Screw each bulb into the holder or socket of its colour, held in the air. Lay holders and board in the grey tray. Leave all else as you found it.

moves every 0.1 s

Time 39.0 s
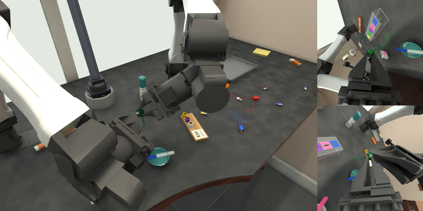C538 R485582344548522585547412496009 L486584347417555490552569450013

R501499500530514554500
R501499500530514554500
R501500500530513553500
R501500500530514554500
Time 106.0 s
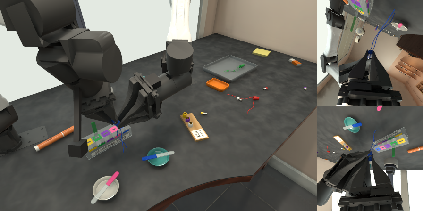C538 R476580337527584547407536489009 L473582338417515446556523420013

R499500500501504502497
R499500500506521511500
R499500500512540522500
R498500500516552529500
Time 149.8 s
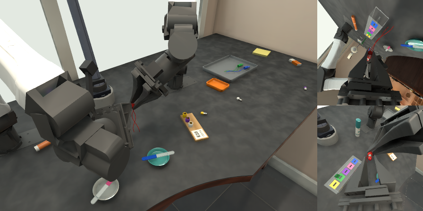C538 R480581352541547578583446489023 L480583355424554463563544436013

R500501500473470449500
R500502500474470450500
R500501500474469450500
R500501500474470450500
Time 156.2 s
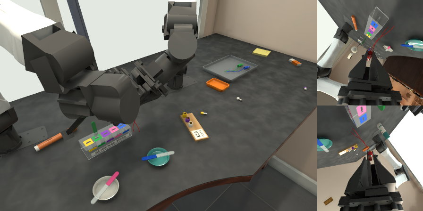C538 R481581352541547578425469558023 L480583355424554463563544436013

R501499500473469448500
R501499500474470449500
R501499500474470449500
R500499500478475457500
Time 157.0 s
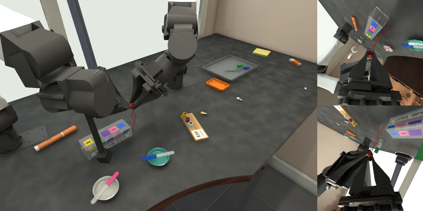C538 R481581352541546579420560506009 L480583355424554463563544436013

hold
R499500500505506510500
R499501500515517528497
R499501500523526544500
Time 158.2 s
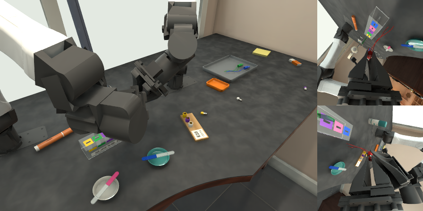C538 R481581352542547578494416554009 L480583355424554463563544436013

R499500501528531553500
R499499501527531553500
R499499500527531552500
R499499500527532552500
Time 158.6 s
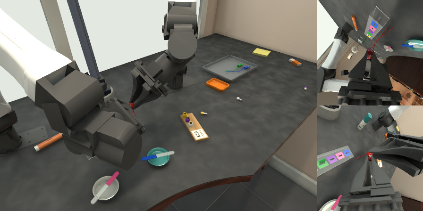C538 R480581352541547578566426510009 L480583355424554463563544436013

R500500500528532552500
R500500500527531552500
R500500500527530552500
R500500500527531552500
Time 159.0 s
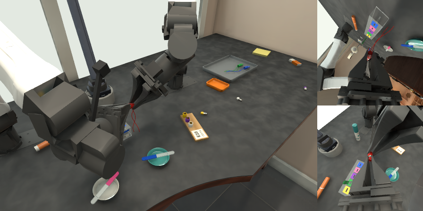C538 R480581352541547578591487460009 L480583355424554463563544436013

R500500500527531552500
R499500499522525542500
R499501499512514524500
R499501500504505509500
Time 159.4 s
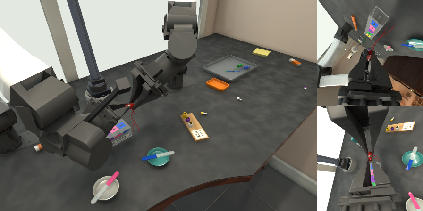C538 R481581352541547578571537441009 L480583355424554463563544436013

hold
hold
R499501500500500501514
hold
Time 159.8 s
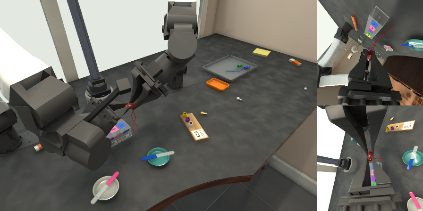C538 R481581352541547578571538440021 L480583355424554463563544436013

hold
hold
R499501500494494491500
R499501501485484473500
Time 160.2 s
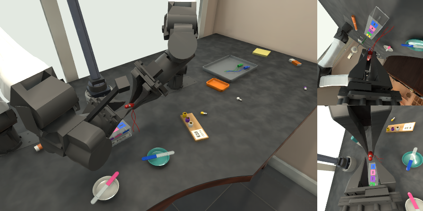C538 R480581352541547578576530442023 L480583355424554463563544436013

R499501501478475458500
R499501500475471452500
R500501500474470451500
R500501500474470450500
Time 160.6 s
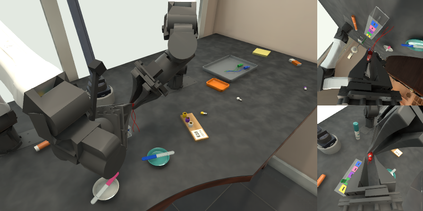C538 R480581353541547578589462476023 L480583355424554463563544436013

R500501499474470449500
R500501499474470449500
R501501500474470450500
R501501500474470450500
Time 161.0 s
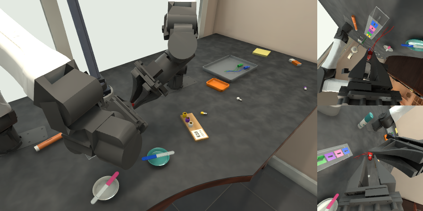C538 R480581352542547578545415528023 L480583355424554463563544436013

R500500500474470450500
R500500500474470449500
R501499500473469449500
R501499500473470450500
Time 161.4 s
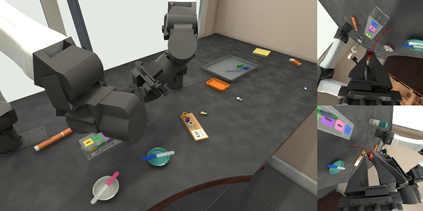C538 R481581352541547578470426560023 L480583355424554463563544436013

R501499500473470449500
R501500499474469449500
R501500499474469449500
R501499500474470449500
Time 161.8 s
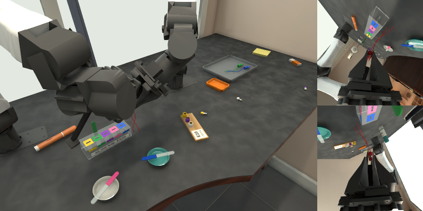C538 R481581352541546579416487552023 L480583355424554463563544436013

R500499500473470449500
R501499500473470449500
R501499500478474457500
R500499501485482470500
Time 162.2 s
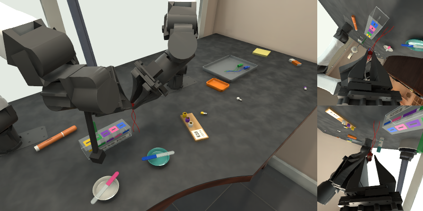C538 R481581352541546579415552514023 L480583355424554463563544436013

R500499501492491484485
hold
hold
hold
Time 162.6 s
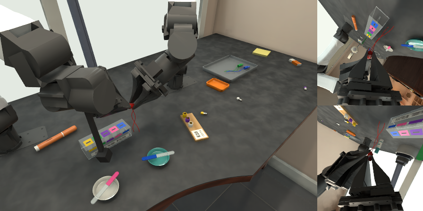C538 R481581352541546578420560507009 L480583355424554463563544436013

R499501500505506511500
R499501500515516529497
R499501499523526544500
R498501499526530551500
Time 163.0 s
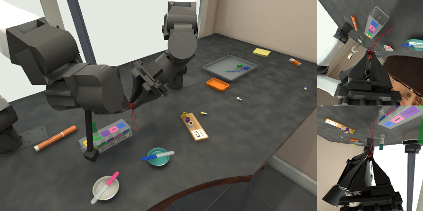C538 R481581352541546579409522535009 L480583355424554463563544436013

R498501500527531553500
R498501501527531553500
R498501501527531554500
R498501501527531553500
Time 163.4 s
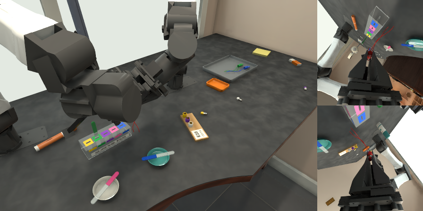C538 R481581352542546578440449562009 L480583355424554463563544436013

R498501501528531553500
R498500501528532554500
R498500501528531554500
R498500501527531553500
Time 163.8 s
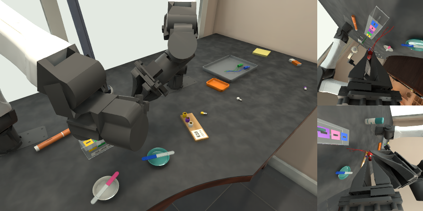C538 R481582352542547578514412545009 L480583355424554463563544436013

R498500501527531553500
R498499501528531553500
R499499501528531553500
R499499501528531553500
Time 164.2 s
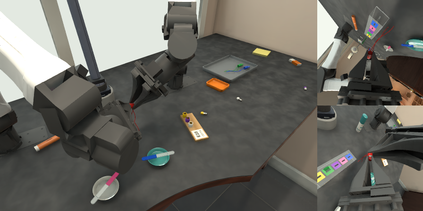C538 R481581353541547578578437497009 L480583355424554463563544436013

R499499500528531553500
R499499500527531552500
R500499500527531552500
R500499500527531552500
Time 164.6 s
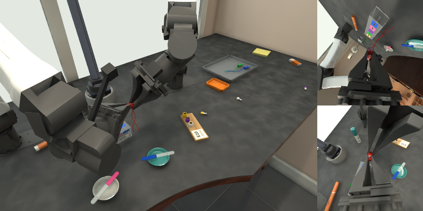C538 R481581353541548578587506451009 L480583355424554463563544436013

R500499500522525542500
R500500500513515524500
R499500500
hold
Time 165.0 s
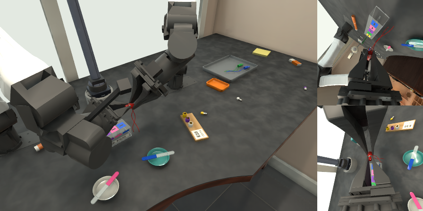C538 R481581352541547578571538440009 L480583355424554463563544436013

hold
R500500500500500501514
hold
hold
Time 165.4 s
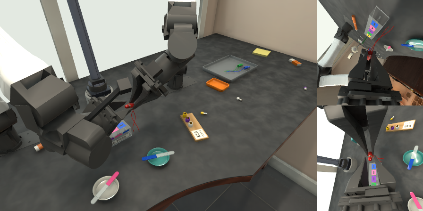C538 R481581353541547578571538440023 L480583355424554463563544436013

hold
R499501500495494490500
R499501500486484473500
R499501501478475458500
R500500500475471452500
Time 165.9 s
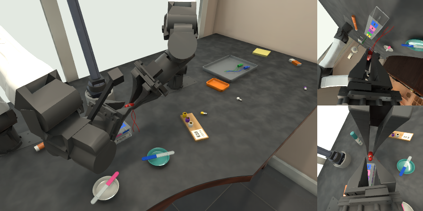C538 R481581353541547578587506451023 L480583355424554463563544436013

R500501500474470450500
R500501499474470450500
R500501499474470450500
R500501500474470450500
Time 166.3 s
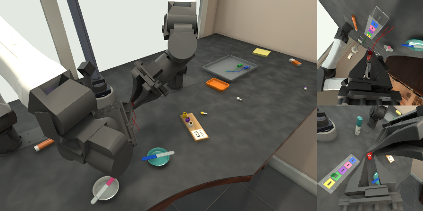C538 R481581353541547578579439495023 L480583355424554463563544436013

R500501500473469449500
R500500500474469449500
R500500500474469449500
R501501500474470449500
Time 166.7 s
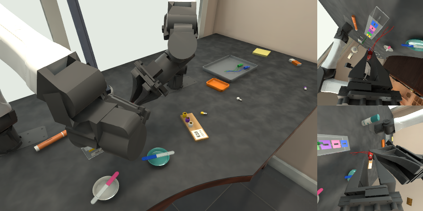C538 R480581353541547578517412544023 L480583355424554463563544436013

R501500500474470449500
R501499500474470450500
R501499500473470449500
R501499499473470449500
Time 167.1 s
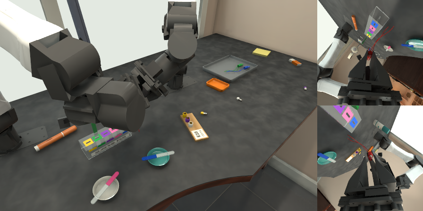C538 R481581353541546578445444562023 L480583355424554463563544436013

R501500499473470449500
R501500500474469449500
R501499500474470449500
R501499500474470449500
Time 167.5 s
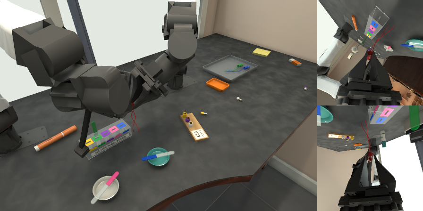C538 R481581352541546579409515539023 L480583355424554463563544436013

R501499500478475457500
R500499501484482470500
R500499501492491484485
R500499500
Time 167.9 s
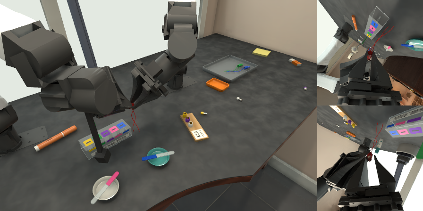C538 R481581352541546578419558508012 L480583355424554463563544436013

R500499500499499498500
hold
R499501500505506511500
R499501500515516529497
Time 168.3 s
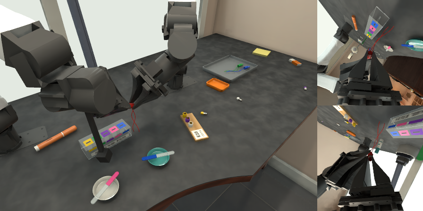C538 R481581353541546579418557510009 L480583355424554463563544436013

R499501500523526544500
R499501500526530551500
R499501500527531552500
R499501501527531553500
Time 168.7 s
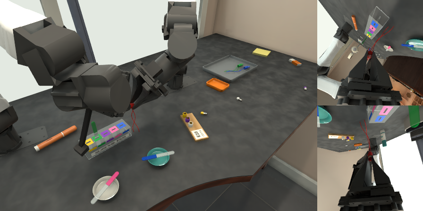C538 R481581352542546578413494550009 L480583355424554463563544436013

R499501501527531553500
R499500501527531553500
R499500500527531553500
R499500500527531552500
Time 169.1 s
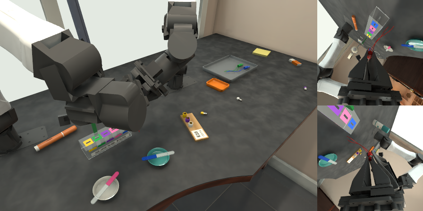C538 R481582353541547578466428561009 L480583355424554463563544436013

R499500500527531552500
R499499501527531552500
R499499501527531552500
R499499500527531552500
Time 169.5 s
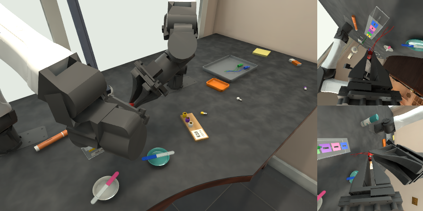C538 R481582353541547578542414530009 L480583355424554463563544436013

R499499500528532553500
R500499500528531552500
R500500500527531553500
R500500500527531553500
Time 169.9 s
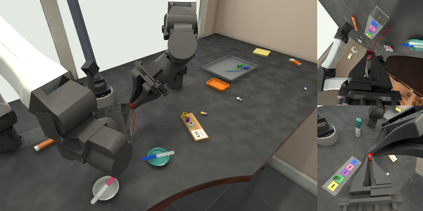C538 R481581353541547578589460477009 L480583355424554463563544436013

R500500500527531552500
R500500500527531552500
R500500500522525542500
R499501499512514524500
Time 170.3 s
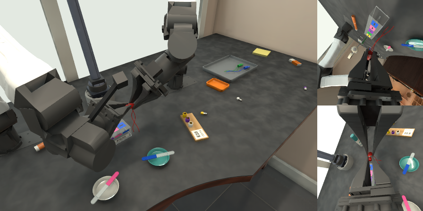C538 R481581353541547578576531442009 L480583355424554463563544436013

hold
hold
R499501501500501501514
hold
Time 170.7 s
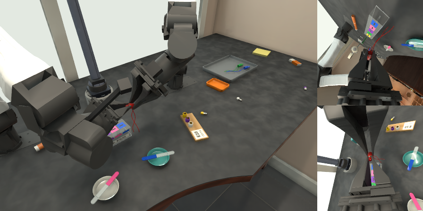C538 R481581353541547578571537440013 L480583355424554463563544435013

hold
hold
R499501500498498498500
R499501500490489483500
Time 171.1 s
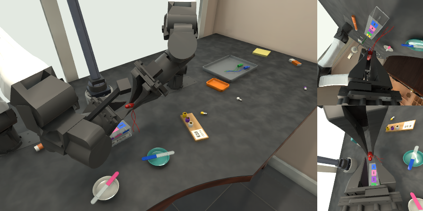C538 R481581353541547578571537440023 L480583355424554463563544436013

R500501500481478465500
R500501500476472453500
R500501500474470450500
R499501500474470450500
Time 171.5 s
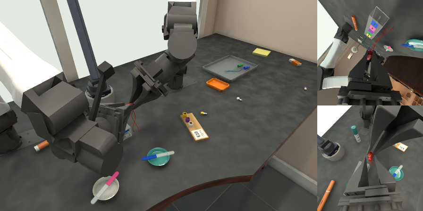C538 R481581353541547578591479465023 L480583355424554463563544436013

R500501499474470450500
R500501500474470450500
R500501500473469449500
R500501500473470449500
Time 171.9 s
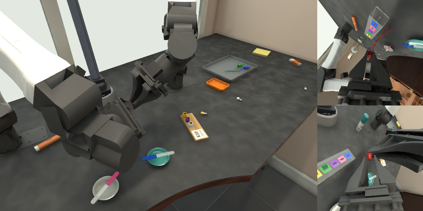C538 R481581353541547578560422515023 L480583355424554463563544436013

R500501500474470449500
R500500500474469449500
R501500500474470450500
R501499500474470449500
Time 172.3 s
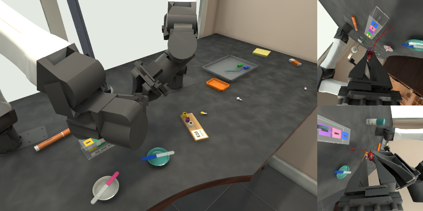C538 R481582353541547578489417555023 L480583355424554463563544436013

R501499500473470449500
R501499499473470449500
R501499499473470449500
R501500499474470449500
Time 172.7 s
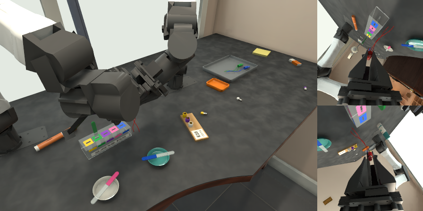C538 R481581353542546578425469558023 L480583355424554463563544436013

R501500500473469449500
R501499500473469449500
R501499500475471452500
R501499500481478463500
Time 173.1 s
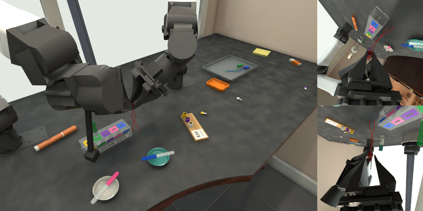C538 R481581352541546579411541522023 L480583355424554463563544436013

R501499501489487478485
R500499501495494490500
hold
R499500500
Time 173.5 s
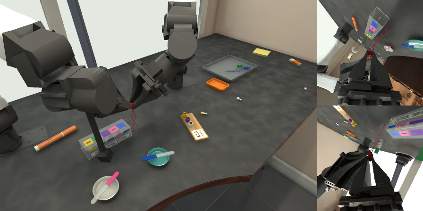C538 R481581353541546579420559507009 L480583355424554463563544436013

R499500500502502503497
R499500500510511519500
R499501500519522537500
R499501500525529549500
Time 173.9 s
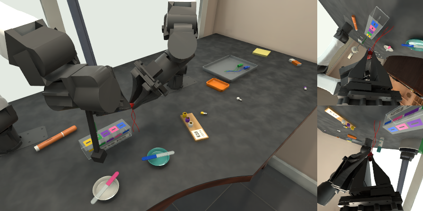C538 R481581353541546579411539523009 L480583355424554463563544436013

R499501500527531552500
R499501501527531553500
R498500501527531553500
R498500501527531553500
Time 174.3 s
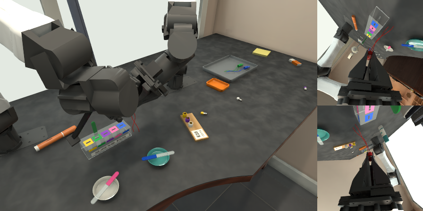C538 R481582353541547578427466559009 L480583355424554463563544436013

R499500501527532553500
R499500501528532553500
R499500500528531552500
R499500500527531552500
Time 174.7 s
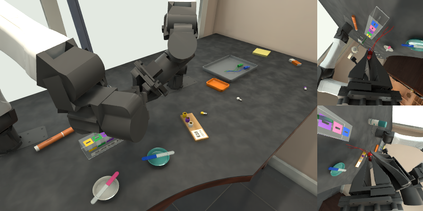C538 R481582353542546578495415553009 L480583355424554463563544436013

R499499500527531552500
R499499500527531553500
R500499500527531552500
R500500500527531552500
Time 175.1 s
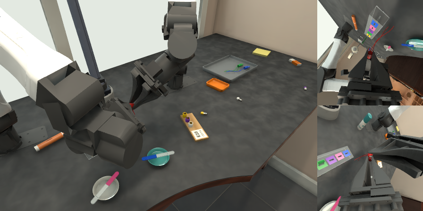C538 R481582353541547578566425511009 L480583355424554463563544436013

R500500500527531552500
R500500500527531552500
R500500500527531552500
R500500500527532553500
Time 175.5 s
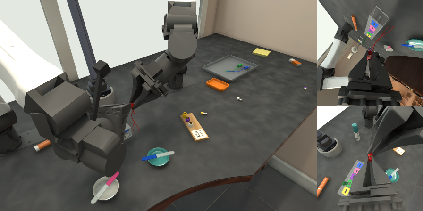C538 R481581353541547578591486461009 L480583355424554463563544436013

R500500499526530550500
R499500499518520534500
R499501499509510517500
hold
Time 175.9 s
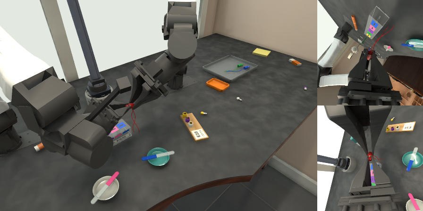C538 R481581353541547578572536440009 L480583355424554463563544436013

hold
R499500501501500502514
hold
hold
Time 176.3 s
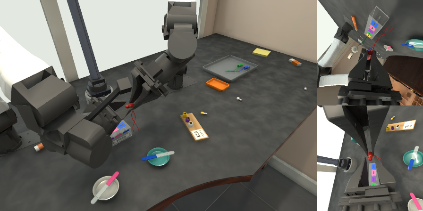C538 R481581353541547578571538440023 L480583355424554463563544436013

hold
R500500499500500500500
R499498496499499498500
R497496494498497495500
R496495492497496493500
